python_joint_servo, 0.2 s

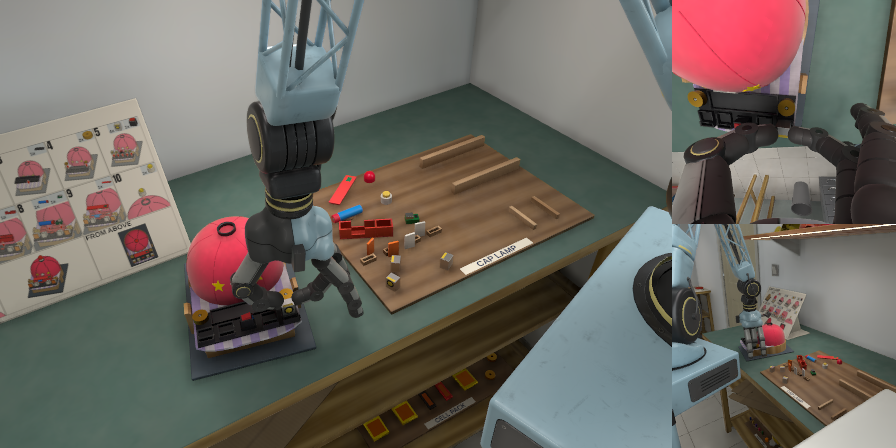R joints -34 29 -17 133 44 18 98, 514 187 79, 6 11 -99, -49 -86 -13, 11, tips 0 -19 159, 30 95 176, 0 15 161, -30 95 176. Torso joints 553. Camera 77 481 656, 56 -52 -64, -71 -70 -6
arm.servo_j([-0.598, 0.502, -0.289, 2.323, 0.770, 0.319, 1.704])
arm.gripper.move(0.011)
arm.move_thumb(0.000, -0.019, 0.159)
arm.move_index(0.030, 0.095, 0.176)
arm.move_middle(0.000, 0.015, 0.161)
arm.move_ring(-0.030, 0.095, 0.176)
torso.move(0.553)

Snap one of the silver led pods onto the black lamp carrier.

arm.servo_j([-0.582, 0.515, -0.272, 2.322, 0.784, 0.306, 1.689])
arm.gripper.move(0.000)
arm.move_thumb(0.000, -0.001, 0.148)
arm.move_index(0.030, 0.096, 0.176)
arm.move_middle(0.000, -0.010, 0.145)
arm.move_ring(-0.030, 0.096, 0.176)
